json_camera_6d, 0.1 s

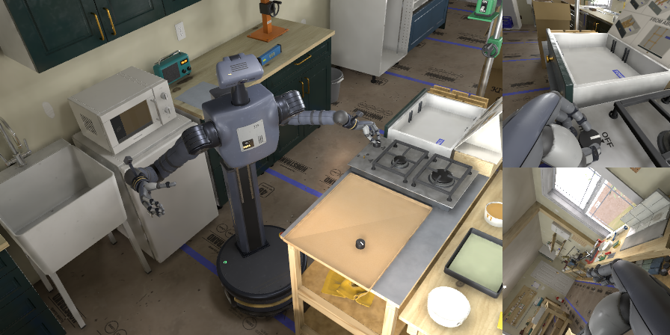R -300 98 1527, 95 3 -31, -26 64 -72, 96, tips 15 -12 123, 21 106 124, 4 106 125, -13 107 122, -28 104 102. L 622 -139 2150, 56 83 9, -70 52 -49, 11, tips 18 -28 124, 16 -65 124, 7 -44 73, -10 -40 65, -21 -39 58. Base. Camera 2269, -11 -76 -63
{"right": {"position": [-0.300, 0.098, 1.527], "rotation": [-0.183, -0.764, -0.619, -0.256, 0.645, -0.720], "gripper": 0.096, "thumb": [0.015, -0.012, 0.123], "index": [0.021, 0.106, 0.124], "middle": [0.004, 0.106, 0.125], "ring": [-0.013, 0.107, 0.122], "little": [-0.028, 0.104, 0.102]}, "left": {"position": [0.622, -0.139, 2.150], "rotation": [0.447, -0.208, -0.870, -0.699, 0.525, -0.485], "gripper": 0.011, "thumb": [0.018, -0.028, 0.124], "index": [0.016, -0.065, 0.124], "middle": [0.007, -0.044, 0.073], "ring": [-0.010, -0.040, 0.065], "little": [-0.021, -0.039, 0.058]}, "base": [0.000, 0.000, 0.000]}

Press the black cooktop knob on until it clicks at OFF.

{"right": {"position": [-0.298, 0.097, 1.526], "rotation": [-0.181, -0.764, -0.619, -0.256, 0.644, -0.721], "gripper": 0.096, "thumb": [0.015, -0.012, 0.123], "index": [0.021, 0.106, 0.124], "middle": [0.004, 0.106, 0.125], "ring": [-0.013, 0.107, 0.122], "little": [-0.028, 0.104, 0.102]}, "left": {"position": [0.621, -0.145, 2.147], "rotation": [0.457, -0.205, -0.866, -0.700, 0.517, -0.492], "gripper": 0.045, "thumb": [0.015, -0.006, 0.124], "index": [0.015, -0.088, 0.125], "middle": [0.007, -0.044, 0.074], "ring": [-0.010, -0.040, 0.065], "little": [-0.021, -0.039, 0.058]}, "base": [0.000, 0.000, 0.000]}
